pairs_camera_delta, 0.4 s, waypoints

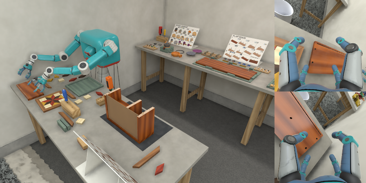R -1151 -161 1976, -40 89 -19, -84 -28 47, 84, tips 0 -50 123, 48 0 123, 0 48 123, -51 0 124. L -901 -32 1727, -71 70 10, -61 -53 -59, 106, tips 0 60 123, 60 0 123, 0 -60 124, -60 0 123. Base. Camera 967, -2 -85 -52

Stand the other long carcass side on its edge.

R: position x=-1 y=+27 z=+21 grip=+5 thumb thumb_x=+0 thumb_y=-1 thumb_z=+0 index index_x=+4 index_y=+0 index_z=+0 middle middle_x=+0 middle_y=+4 middle_z=+0 ring ring_x=-2 ring_y=+0 ring_z=-1 | L: position x=-5 y=+30 z=+32 rotation rx=-0.1 ry=+0.0 rz=+0.0 grip=+1 thumb thumb_x=+0 thumb_y=+1 thumb_z=+0 index index_x=+0 index_y=+0 index_z=+0 middle middle_x=+0 middle_y=+0 middle_z=+0 ring ring_x=+0 ring_y=+0 ring_z=+0 | base forward=+0 left=+0 turn_left=+0.0
